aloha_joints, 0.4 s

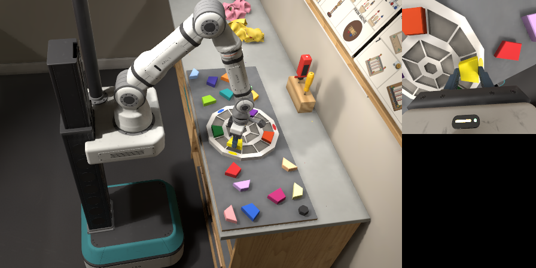R joints 12 35 126 -1 19 21, 468 -86 77, -1 0 -100, -54 -84 1, 44. Torso joints 524. Base. Camera 26 -1119 1311, 18 65 -74, 98 -20 6
[0.206, 0.618, 2.195, -0.014, 0.334, 0.374, 0.40, 0.524, 0.000, 0.000, 0.000]

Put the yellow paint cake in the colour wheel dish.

[0.206, 0.651, 2.190, -0.015, 0.305, 0.373, 0.31, 0.524, 0.000, 0.000, 0.000]
